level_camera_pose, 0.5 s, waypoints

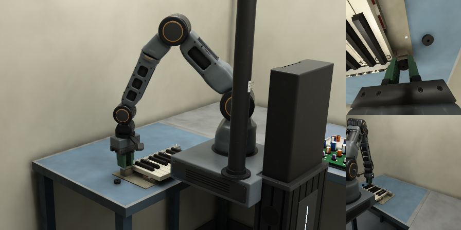R -158 682 1581, 0 100 0, -71 0 -71, 23. Base. Camera 735, 1 30 95, 100 -2 0
R461670645500600500429500429023 B500500500

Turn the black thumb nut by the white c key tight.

R461670645499600501421500439014
